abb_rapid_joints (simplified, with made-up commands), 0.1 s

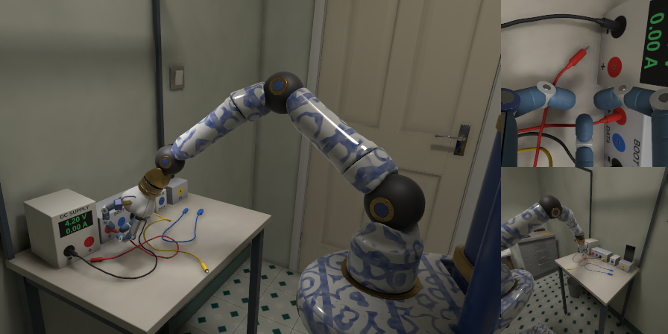R joints 39 53 34 87 -23 16 43, 706 -127 73, 56 12 -82, 59 -76 29, 21, tips 0 -18 132, 16 10 132, -16 9 133. Torso joints 542. Base. Camera 288 668 564, 8 -94 -33, -99 -10 5
MoveAbsJ [39.4,53.0,33.7,87.2,-23.1,15.8,43.5], v10, fine, tool0;
g_MoveTo 21.1;
Set_thumb [0.0,-18.4,132.5];
Set_index [15.8,9.6,132.3];
Set_middle [-16.4,9.1,132.9];
Set_torso [542.0];
Set_base [0.0,0.0,0.0];

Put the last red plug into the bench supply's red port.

MoveAbsJ [40.7,57.4,36.8,83.4,-23.9,18.9,39.0], v200, fine, tool0;
g_MoveTo 21.0;
Set_thumb [0.0,-18.6,132.6];
Set_index [15.6,9.6,132.3];
Set_middle [-16.2,9.1,133.0];
Set_base [0.0,-0.1,0.0];
